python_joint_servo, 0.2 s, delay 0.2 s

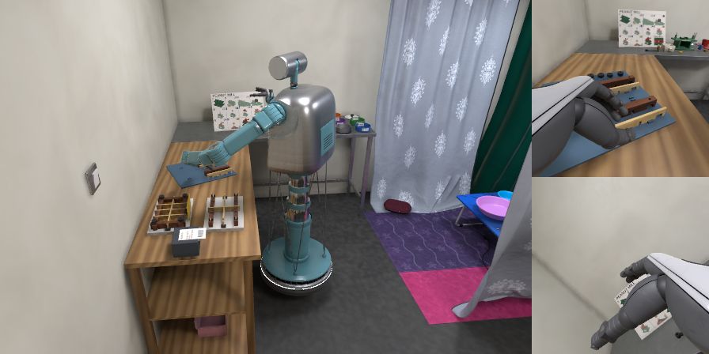R joints 6 13 1 138 -31 -51 119, 499 -326 402, 97 23 7, 22 -97 11, 96, tips 15 -12 123, 21 106 124, 4 106 125. L joints 49 53 -64 74 -52 53 147, 458 231 98, -38 -56 -74, -82 57 -1, 25, tips 15 -27 124, 21 -67 125, 4 -67 125. Torso joints 370. Base. Camera -785 1673 1020, 46 -76 -47, -86 -51 -1
right.servo_j([0.101, 0.232, 0.014, 2.403, -0.541, -0.899, 2.078])
right.gripper.move(0.096)
right.move_thumb(0.015, -0.012, 0.123)
right.move_index(0.021, 0.106, 0.124)
right.move_middle(0.004, 0.106, 0.125)
left.servo_j([0.847, 0.925, -1.123, 1.288, -0.913, 0.931, 2.572])
left.gripper.move(0.025)
left.move_thumb(0.015, -0.027, 0.124)
left.move_index(0.021, -0.067, 0.125)
left.move_middle(0.004, -0.067, 0.125)
torso.move(0.370)
base.move(0.000, 0.000, 0.000)

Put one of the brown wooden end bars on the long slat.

right.servo_j([0.101, 0.232, 0.014, 2.403, -0.540, -0.898, 2.079])
left.servo_j([0.948, 0.725, -1.166, 1.116, -0.968, 0.880, 2.688])
